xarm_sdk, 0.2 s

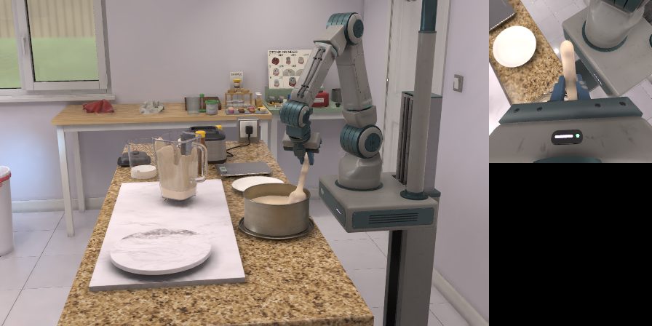R 275 106 192, -31 -54 -78, -87 50 1, 20. Base. Camera 697 1782 669, -13 -95 -27, -99 13 -1
arm.set_servo_cartesian([274.5, 106.1, 191.5, 179.4, -38.5, -119.4])
arm.set_gripper_position(157)
base.move(0.0, 0.0, 0.0)

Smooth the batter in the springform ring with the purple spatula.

arm.set_servo_cartesian([302.5, 75.4, 191.4, 179.4, -38.5, -102.9])
arm.set_gripper_position(0)
